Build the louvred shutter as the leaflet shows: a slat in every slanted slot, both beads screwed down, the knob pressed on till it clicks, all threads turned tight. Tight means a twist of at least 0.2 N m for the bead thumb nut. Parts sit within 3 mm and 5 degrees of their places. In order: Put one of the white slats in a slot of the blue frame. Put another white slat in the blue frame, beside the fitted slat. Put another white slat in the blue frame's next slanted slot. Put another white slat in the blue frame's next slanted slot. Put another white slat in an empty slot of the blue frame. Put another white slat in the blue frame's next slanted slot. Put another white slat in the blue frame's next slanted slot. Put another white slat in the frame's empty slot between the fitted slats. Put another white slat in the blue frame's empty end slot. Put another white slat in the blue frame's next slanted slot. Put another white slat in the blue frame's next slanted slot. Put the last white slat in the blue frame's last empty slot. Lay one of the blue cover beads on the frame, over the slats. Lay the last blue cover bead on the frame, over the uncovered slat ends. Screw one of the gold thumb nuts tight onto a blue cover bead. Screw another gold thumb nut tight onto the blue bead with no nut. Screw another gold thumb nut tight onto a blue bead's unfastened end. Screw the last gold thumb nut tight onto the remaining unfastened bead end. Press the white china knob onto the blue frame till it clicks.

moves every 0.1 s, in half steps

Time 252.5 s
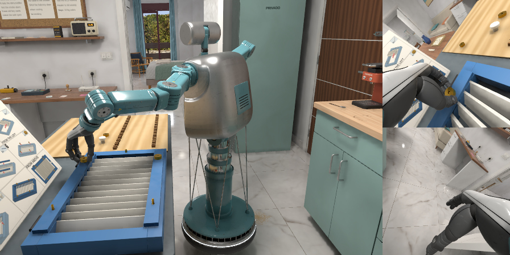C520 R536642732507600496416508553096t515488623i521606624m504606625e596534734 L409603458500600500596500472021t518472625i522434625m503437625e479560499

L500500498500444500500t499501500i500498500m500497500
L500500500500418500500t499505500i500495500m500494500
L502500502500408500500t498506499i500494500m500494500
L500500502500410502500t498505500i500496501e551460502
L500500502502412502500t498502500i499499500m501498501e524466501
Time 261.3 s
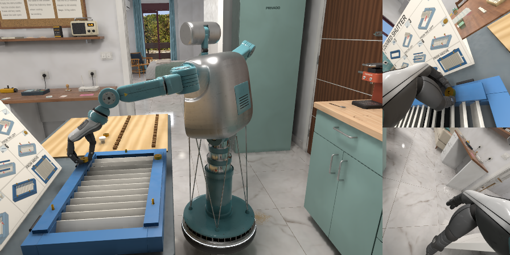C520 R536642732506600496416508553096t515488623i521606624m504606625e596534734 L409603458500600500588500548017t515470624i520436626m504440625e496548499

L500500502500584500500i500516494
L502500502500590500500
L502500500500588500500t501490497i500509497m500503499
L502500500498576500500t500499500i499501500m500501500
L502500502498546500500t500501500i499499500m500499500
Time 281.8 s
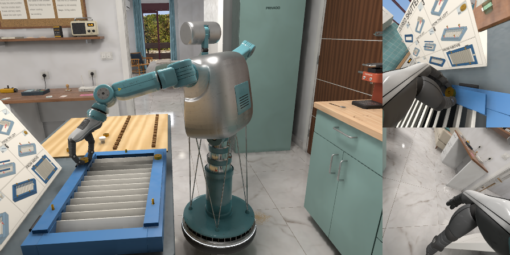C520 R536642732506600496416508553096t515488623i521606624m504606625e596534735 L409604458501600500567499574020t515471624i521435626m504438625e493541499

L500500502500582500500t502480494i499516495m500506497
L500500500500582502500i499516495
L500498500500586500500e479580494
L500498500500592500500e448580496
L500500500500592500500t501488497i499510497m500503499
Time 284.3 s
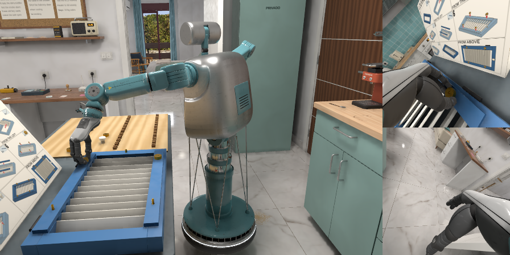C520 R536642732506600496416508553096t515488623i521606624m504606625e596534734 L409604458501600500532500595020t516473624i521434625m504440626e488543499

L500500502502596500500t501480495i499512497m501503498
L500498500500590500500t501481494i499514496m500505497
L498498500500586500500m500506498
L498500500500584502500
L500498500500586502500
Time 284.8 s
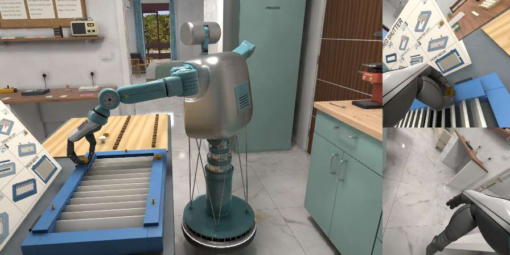C520 R536642732506600496416508553096t515488623i521606624m504606625e596534734 L409604458500600500591500541017t515470624i521435625m504439625e496551499

L500498500500590500500e458562498
L500500500500592498500t501487496i500510497m500504498
L500500500500580500500t500495499i500503499m500501499
L500498502498562500500t500501500i500499500m500499500
L500498502498536500500t500501500i500499500m500498500
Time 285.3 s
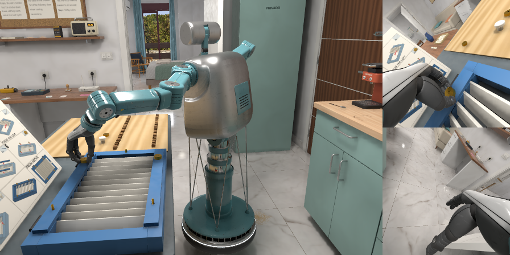C520 R536642732506600496416508553096t515488623i521606624m504606625e596534735 L409604458499600500595501470019t515471624i521434625m504439625e480560499

Lt500501500i500498500m500498500
Lt500501500i500497500m500497500
Lt500505500i500495500m500493500
Lt500506500m500492500
Lt500504500i500498500
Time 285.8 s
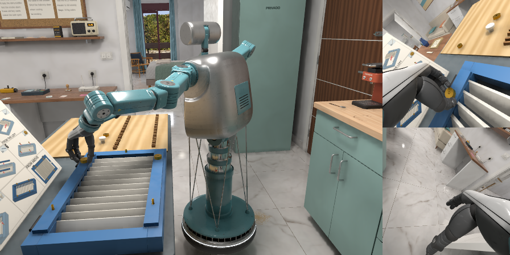C520 R536642732506600496416508553096t515488623i521606624m504606625e596534735 L409603458500600500594500465030t515476624i521429625m504432625e477559499

hold
L500500500500492498500m501500500
L500500500500476498500
L502502498500450500500
L502500498500426500500e586480496
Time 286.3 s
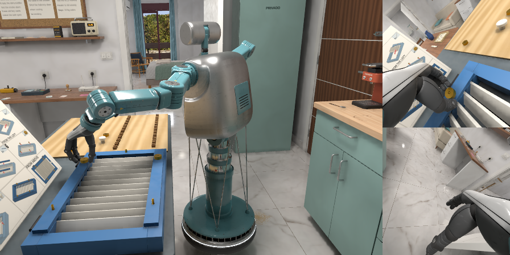C520 R536642732507600496416508553096t515488623i521606624m504606625e596534735 L409604458501600500599499483033t515478624i521429625m504429625e484559498

L502498500500414502500
L500500502500414502500
L498500502500416502500
L498500502500418502500e507436507
L500500502502420502500e489468502
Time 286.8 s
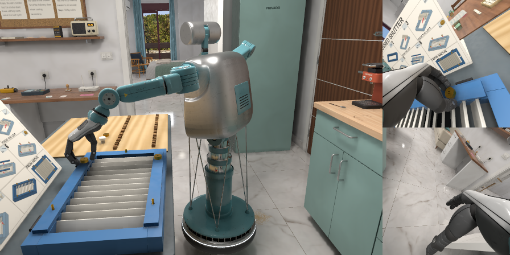C520 R536642732507600496416508553096t515488623i521606624m504606625e596534735 L409604458501600499583500556033t515478624i521429625m505429625e495545499

L500500502502418502500
L498500500500410500500t500495500i500505500m500505500e459486500
L498500498500398500500
L498498500500402502500i500505500
L500500500498422500500t500496500i500505500m500505500
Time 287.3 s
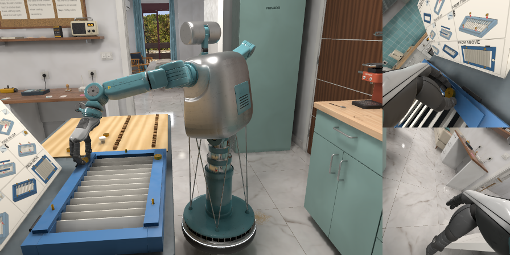C520 R536642732507600496416508553096t515488623i521606624m504606625e596534735 L409604458500600500515500599024t515473624i521434625m505434625e484542499

L500500500498466500500t500496500i500505500m500505500
L500500500500516500500t500501500i500505500
L502500500502560498500t501499500i500502500m499500500
L502502500502590498500t501491498i499506498m500501499
L500502502500598500500t502484496i499511496m500504498
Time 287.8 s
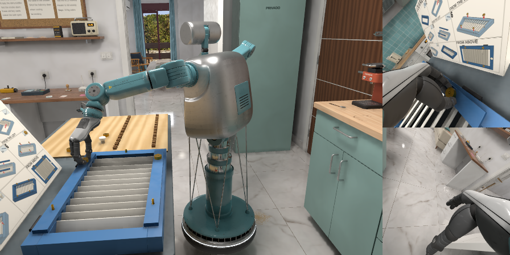C520 R536642732506600496416508553096t515488623i521606624m504606625e596534735 L409604458501600500536499593020t515472624i521436626m504438625e488541499

L500500502500592502500t502480494i499514495m500506498
L500500502502586502500t502482494i500515495m500505498
L500500500502582500500t502482494i500516495m500505498
L500498500500580500500
L498498502500584500500e486566497
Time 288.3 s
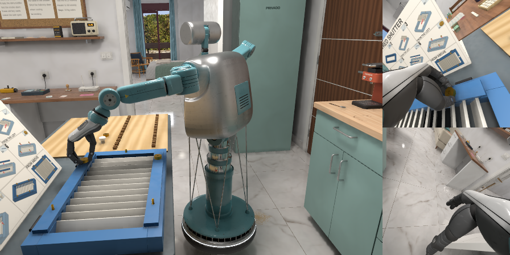C520 R536642732506600496416508553096t515488623i521606624m504606625e596534735 L409604458500600500591500541017t514470624i522436626m504439624e496549499

L500500502500590500500
L500500500500592500500t502487496i498512496m500504499
L500500500498580500500t501495499i499504499m500501500
L500498502498560500500t501500500i500499500m500499500
L500498502498520500500t500501500i501498500m500498500
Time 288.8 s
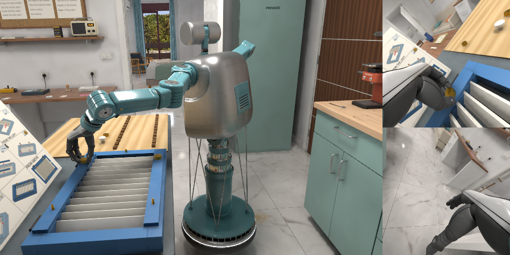C520 R536642732506600496416508553096t515488623i521606624m504606625e596534735 L409604458500600500596500470019t514471624i522435626m504439625e480559499

L500500500500480498500t500501500i501498500m500497500
L502500498498442498500t500501500i500497500m500497500
L502500498498418500500t501505500i500494500m500493500
L502500502500412502500t501506500i499495500
L500500502500416502500t501504500m500494501
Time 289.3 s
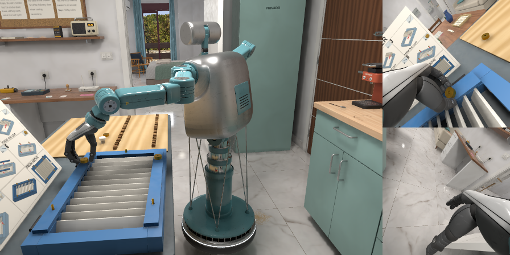C520 R536642732506600496416508553096t515488623i521606624m504606625e596534735 L409604458501600500598499520030t514476624i522430626m504432625e493554498

L500500502500420502500t501501500
L500500500500420502500
L500500500502420502500e483456505
L498500502502418502500t500497500i500504500m501503500e471480503
L498500500500406500500t500495500i500507500m501506500
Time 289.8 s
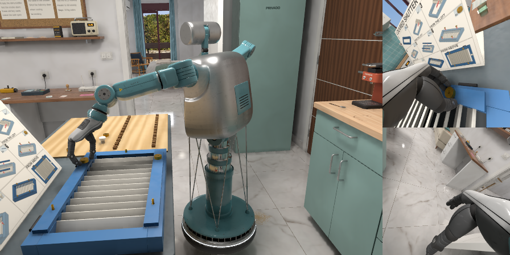C520 R536642732507600496416508553096t515488623i521606624m504606625e596534735 L409604459500600500559500581032t515477624i521429626m504430626e492541500

L498498498500396500500t500495500
L498498500498408502500t500496500i500507499m500506499
L500500500498434500500t500496500i500507499m500506499
L502500500500482500500t500501500i500502500m500505500
L500500500500530500500t501499499m500499500e527504495
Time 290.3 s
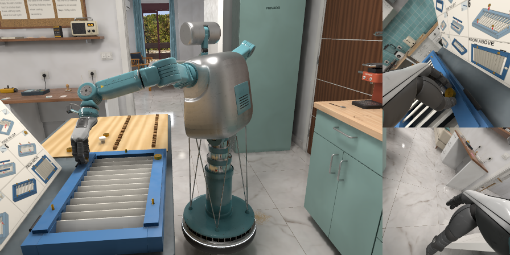C520 R536642732507600496416508553096t515488623i521606624m504606625e596534734 L409603458500600500500500600021t514473625i522437626m504438625e479539500

L500500500502570500500t501492498i499505498m500501499
L500502502502594500500t502484496i499511496m500502498
L502502502500596500500t502480494i499514495m500506498
L502500500500590500500
L500500500500584500500t501483495i499515495
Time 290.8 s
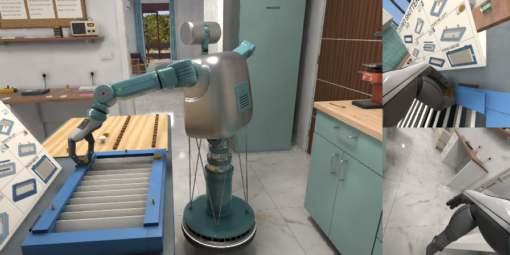C520 R536642732506600496416508553096t515488623i521606624m504606625e596534735 L409604458501600500568500573017t515470624i521436626m504439625e493541499

L500500500500582500500m500505498
L500500500502582500500
L500500500500586500500e477582493
L500500498500592500500e445584498
L500500498500590500500t500490498i500508498m500502499
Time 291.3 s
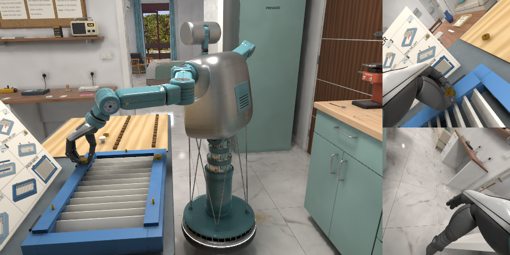C520 R536642732506600496416508553096t515488623i521606624m504606625e596534735 L409604458500600500600500504017t515470624i521436626m504439625e490558498

L500500500500576500500t500499500i500501500m500501500
L500500500498546500500t500501500i500499500m500499500
L500500500498504500500t500501500i500498500m500498500
L502500498498464498500t500501500i500498500m500497500
L502500498498432498500t500502500i500497500m500497500e576484494
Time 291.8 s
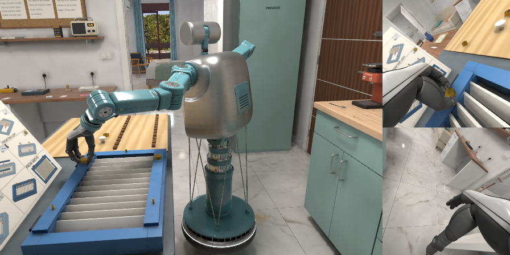C520 R536642732506600496416508553096t515488623i521606624m504606625e596534735 L409604458500600500598500480022t515473624i521434626m504437625e483560499

L500500500500414500500t500505500i500495500m500493501
L500500502500412502500t500504500
L500498502500416502500m500495500
L500500502500418502500
L500500502500418502500e495460503
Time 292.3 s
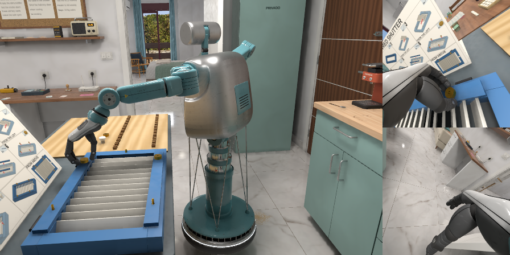C520 R536642732506600496416508553096t515488623i521606624m504606625e596534735 L409604458501600500584499554032t515477624i521429626m504430625e496547499

L500500502500416502500e482482501
L498500500500410502500t500494500i500507499m500504500
L498500498500398502500
L498500500500402500500m500504500
L498500500500420500500t500496500i500505500m500504500
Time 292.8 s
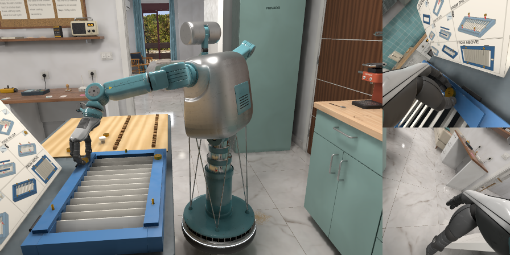C520 R536642732507600496416508553096t515488623i521606624m504606625e596534735 L409604458500600500517500599023t515472624i521435625m504433625e484543499

L500500500t500501500i500499500m500504500
L502500500500510500500m500504500
L502500500500556500500m500504500
L502500500500588500500m500505500e568508495
L500500500500598500500t501496499i500502500m501500500
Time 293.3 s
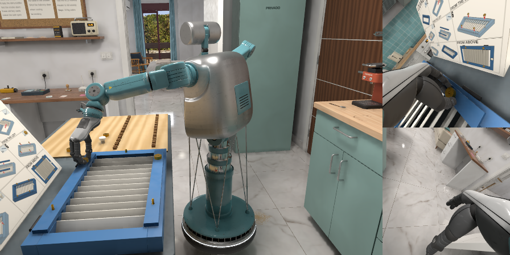C520 R536642732506600496416508553096t515488623i521606624m504606625e596534735 L409604458500600500534500594022t515473624i521434625m504439625e488543499

L500500500500594500500t501488497i499507498m500502498
L498500502502588500500t502481495i499512497m500503498
L498500500502586500500t502481494i499513496m500506497
L498498500500584500500
L498498500498586500500
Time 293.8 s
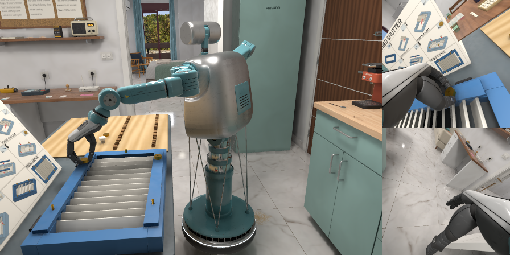C520 R536642732506600496416508553096t515488623i521606624m504606625e596534735 L409604458501600500592499540018t515470624i521435625m504439624e496551499

L498498500500592500500m501505498e451560499
L500500500500592500500t501487497i500509498m501504499
L500500502500578500500t500496499i500503499m500501499
L500498502500560500500t499500500i500499500m500499500
L499498504500534498500t500501500i499498500m499498500
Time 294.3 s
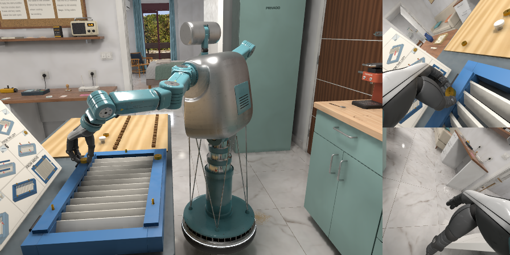C520 R536642732506600496416508553096t515488623i521606624m504606625e596534735 L409604458499600500595501470020t516471624i521434625m504439624e479559499

Lt500501500i500498500m500498500
L502500502t500501500i500497500m500497500
Lt500504499i500496500m500492500
Lt500505499i500498500m500491500
Lt500504500i500499500m500494501
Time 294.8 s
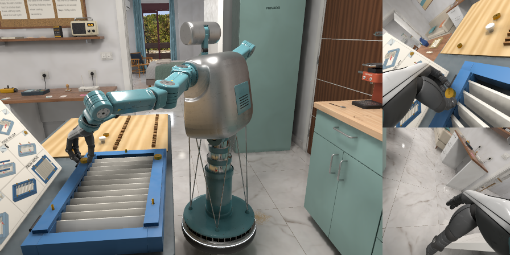C520 R536642732506600496416508553096t515488623i521606624m504606625e596534735 L409603458500600500594500465030t515476624i521430625m503431625e477559499

Lt500501501
L500500500500488500500
L500502498500472500500
L502502498500446500500
L502500500500422500500e586476496
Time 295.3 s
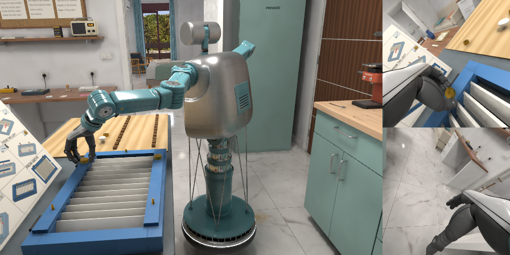C520 R536642732506600496416508553096t515488623i521606624m504606625e596534735 L409604458501600500599499485032t515477625i521430625m503429626e485559498

L502498502500412502500m501500500
L500498502500414502500
L500500500500418502500
L500500500500418502500e501444504
L500500502502418502500e487470502
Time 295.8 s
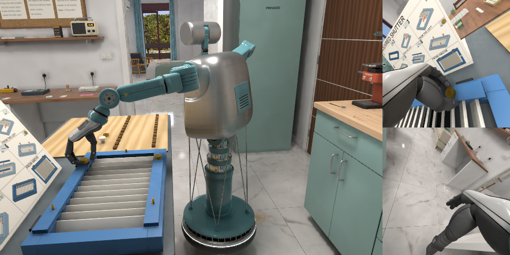C520 R536642732506600496416508553096t515488623i521606624m504606625e596534735 L409604458501600499581500558032t515477625i521430625m504429626e495545499

L498500502502418502500t500497500i500501500m500502500
L498500500500408500500t500494500i500505500m500505500e453486501
L498500498500396500500t500494500m500505500
L498500500498406500500t500494500i500505500m500505500
L500500500498430500500t500495500i500505500m500506500
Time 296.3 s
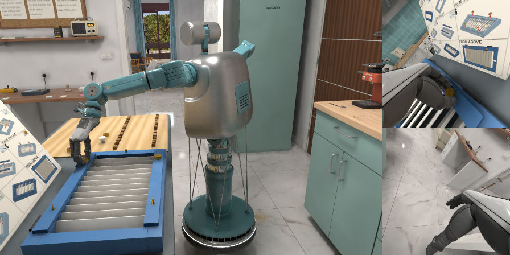C520 R536642732507600496416508553096t515488623i521606624m504606625e596534735 L409604458500600500512500599023t515472625i521434625m504434626e483542500

L500500500500476500500t500500499i500501500
L500500500500524500500m500506500
L500500500500566500500t501494498i500503499m500501499
L500500500502594500500t501485497i499508498m500502499e570506495
L500500500502598500500t501481496i499511497m500502498
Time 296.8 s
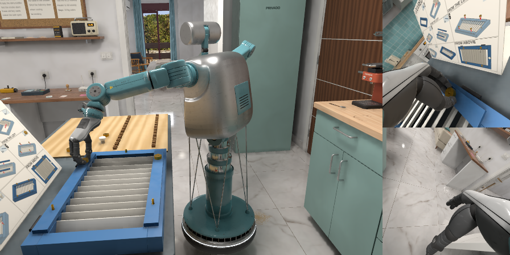C520 R536642732506600496416508553096t515488623i521606624m504606625e596534735 L409604458501600500539500592019t515471624i521435626m504438625e489542499

L500500500500590500500t501481495i499513496m500504498
L500500500500584500500t501480494i500514496m500506498
L500500500500582500500t502479493i500515495m500506497
L500500500500582500500
L498500498500584500500e476566495
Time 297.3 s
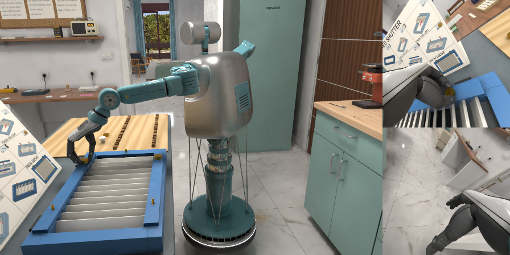C520 R536642732506600496416508553096t515488623i521606624m504606625e596534735 L409604458501600500593499538017t514469625i522435626m504438625e495550499

L498500500500590500500e449576498
L500500500500590500500t501486496i499510497m500503499
L500500500500578500500t500497499i500502499m500501500
L500500502498554500500t500501500i500499500m500499500
L500500502498512500500t500501500i500498500m500498500
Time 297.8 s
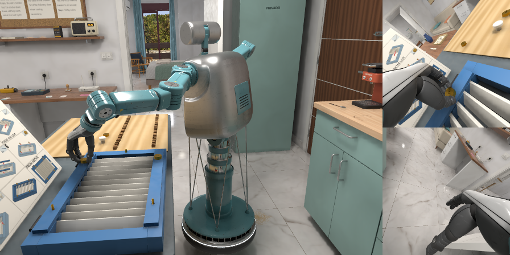C520 R536642732506600496416508553096t515488623i521606624m504606625e596534735 L409604458499600500595501470019t515471625i522435625m504439625e479560499

L500500500500472498500t500501500i500498500m500497500
L502500500500436498500t500501500i500497500m500497500
L500500500500412498500t500506499i500494500m500493500
L502498502500408500500t501507499i499496500e567468501
L500500502500412502500t501505500i499498500m500495501
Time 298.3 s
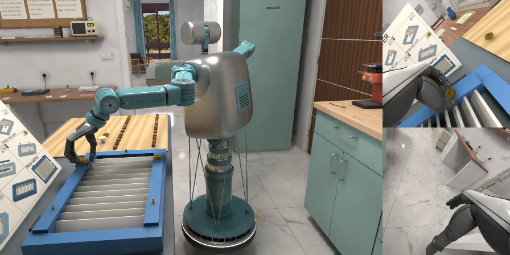C520 R536642732506600496416508553096t515488623i521606624m504606625e596534735 L409604458501600500597499525031t514476624i522429625m504432625e494556498

L500500502500414502500t501501500e518458501
L500500500500414500500
L500500500500410502500t500497500i500501500m501501500e476474499
L498500500500402502500t500494500i500505500m501506500
L498500500500394502500i500505500
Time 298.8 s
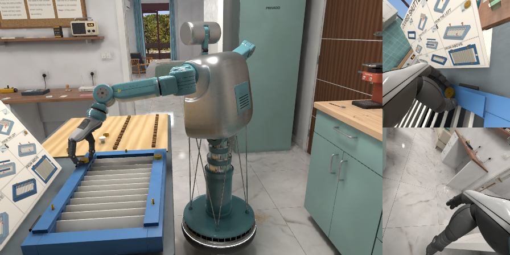C520 R536642732507600496416508553096t515488623i521606624m504606625e596534735 L409604459500600500548500588030t515476624i521430625m504431626e492548499

L498500500500404500500t500495500i500505500m500505500
L500500500500424500500t500496500i500505500m500506500
L500500500500470500500t500501500i500505500m500506500
L500500500500520500500i500501500m500506500
L500500500500564498500t501494499i500504499m500502499e552504496
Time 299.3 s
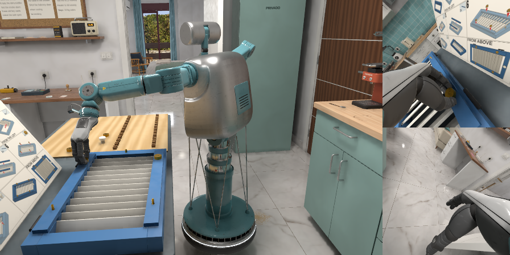C520 R536642732507600496416508553096t515488623i521606624m504606625e596534735 L409604458500600500506500600021t515474625i521436626m504439626e482546499

L500500502500592498500t501484496i499508497m500502498
L500500502500600500500t501482495i499511496m500504497
L500500502502596502500t501485496
L500500500502590500500t502484495i500513496m500506497
L500498500500588500500t502483494i500514495
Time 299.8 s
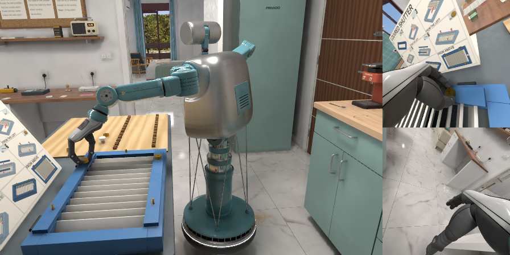C520 R536642732506600496416508553096t515488623i521606624m504606625e596534735 L409604458501600500578499562017t515470624i521436625m504439625e496549499

L500498500500586500500
L500498502500588500500
L500498502500592500500
L500498502500588500500t500490498i499508498m500503499
L500498502500574500500t499499500i500501500m501500500
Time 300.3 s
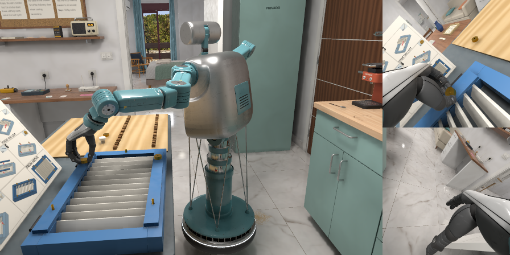C520 R536642732506600496416508553096t515488623i521606624m504606625e596534735 L409604458500600500599500488017t518470624i521435625m504440624e486559498

L499498504500546500500t498501500i501500500m500498500
L502500502498506500500t497501500i500499500m500497500
L502500500498464498500t498501500i500498500m500497500
L502500498498430498500t498501499i500497500
L502500500500414500500t499505500i500495500m500492500e578466497
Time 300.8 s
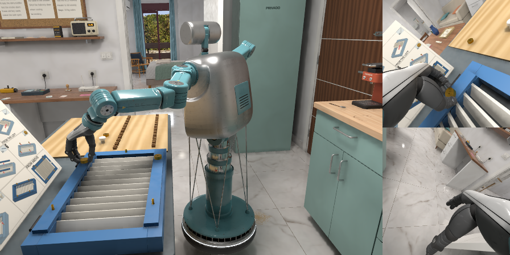C520 R536642732506600496416508553096t515488623i521606624m504606625e596534735 L409604458501600500600499495023t516473624i522433626m504436625e488559498

L502500502500414502500m500493500
L500500502500416502500t499503500
L498500500500418502500
L500500500500420502500e493462503
L500500502500420502500e482486501
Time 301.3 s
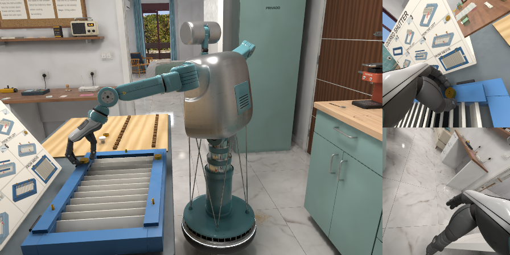C520 R536642732506600496416508553096t515488623i521606624m504606625e596534735 L409604458501600500576500565032t515477624i522429626m504429625e495545499

L498500500500412502500t500495501i500506500m500504501
L498500498500400500500
L498500500500400500500t500495500i500506500m500505500
L500500500500418500500t500494500i500506500m500506500
L500500500500456500500t500494500i500501500m500506500
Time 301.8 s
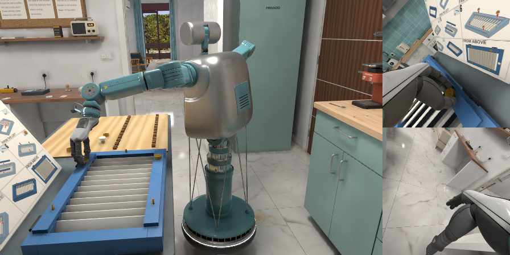C520 R536642732507600496416508553096t515488623i521606624m504606625e596534735 L409604458500600500505500600022t515472625i522435626m504435625e481542500

L502500500500506500500t500500499m500505500
L502500500500550500500t501500499i499500499m500506499e544502496
L500500500500584500500t501491498i499508498m500503499
L500500500500598500500t501483496i499513497m501503498
L500500502500594500500t500481495i499513497
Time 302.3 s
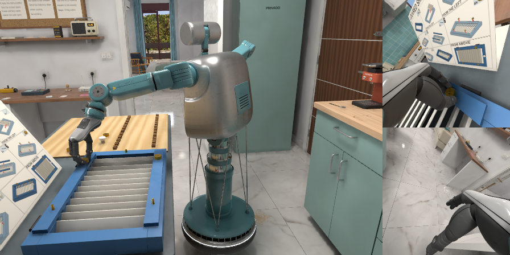C520 R536642732506600496416508553096t515488623i521606624m504606625e596534735 L409604458500600500549500587019t518471625i521436626m503439626e491543499

L500500500500588500500t498481494i499513496m501504497
L500500498502584500500t496480493i499515495m500506497
L498500500502582500500t496479493i500517494
L498500502500582500500
L498500502500588500500t495480493m501503499e462562497
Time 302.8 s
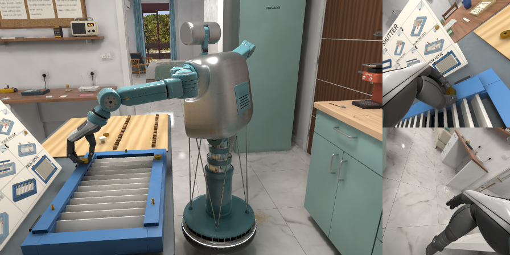C520 R536642732506600496416508553096t515488623i521606624m504606625e596534735 L409604458501600500595499530016t519469625i521435626m504441624e495552498

L500500502500594500500t496482494i500515495
L499500504500586500500t497493498i499506499m501501500
L499500506500570500500t498501500i499500500m500499500
L498500508500544500500t496502500i499499500m500497500
Lt497502500i499499499m500496500
